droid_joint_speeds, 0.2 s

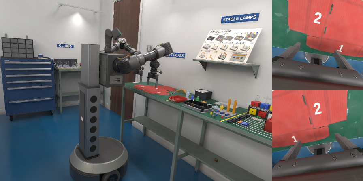R joints 116 17 -114 107 -65 19 0, 495 -117 81, 0 4 -100, 0 -100 -4, 110. L joints 123 15 -126 109 -53 22 2, 495 129 81, 0 -4 -100, 0 -100 4, 110. Torso joints 601. Base. Camera -667 -1408 418, 58 78 -23, 81 -58 7

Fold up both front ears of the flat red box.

[0.01, 0.00, 0.02, 0.00, -0.02, 0.01, 0.00, 0.00, 0.02, 0.00, -0.01, 0.01, 0.01, 0.01, 0.01, 0.00, -0.091, 0.000, 0.000, 0.00]
